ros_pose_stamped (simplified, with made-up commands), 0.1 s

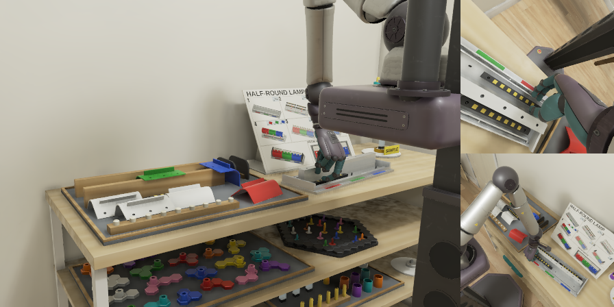R 405 -128 44, 40 7 -91, -91 -11 -40, 18, tips 15 30 125, 24 64 125, 7 62 124, -10 43 58, -22 41 52. Base. Camera -451 745 369, 82 -53 -22, -54 -84 1
pose: {position: {x: 0.4049, y: -0.1281, z: 0.0444}, orientation: {x: -0.734, y: 0.646, z: -0.130, w: 0.161}}
gripper: {position: 0.0178}
thumb: {thumb_x: 0.0149, thumb_y: 0.0298, thumb_z: 0.1246}
index: {index_x: 0.0244, index_y: 0.0637, index_z: 0.1251}
middle: {middle_x: 0.0068, middle_y: 0.0616, middle_z: 0.1244}
ring: {ring_x: -0.0103, ring_y: 0.0428, ring_z: 0.0576}
little: {little_x: -0.0221, little_y: 0.0410, little_z: 0.0515}
base: {forward: 0.0000, left: 0.0000, turn_left: 0.000}

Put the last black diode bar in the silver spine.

pose: {position: {x: 0.4051, y: -0.1281, z: 0.0448}, orientation: {x: -0.734, y: 0.647, z: -0.130, w: 0.161}}
gripper: {position: 0.0170}
thumb: {thumb_x: 0.0149, thumb_y: 0.0307, thumb_z: 0.1246}
index: {index_x: 0.0244, index_y: 0.0632, index_z: 0.1250}
middle: {middle_x: 0.0068, middle_y: 0.0622, middle_z: 0.1249}
ring: {ring_x: -0.0103, ring_y: 0.0391, ring_z: 0.0634}
little: {little_x: -0.0213, little_y: 0.0386, little_z: 0.0565}
base: {forward: 0.0000, left: 0.0001, turn_left: 0.000}
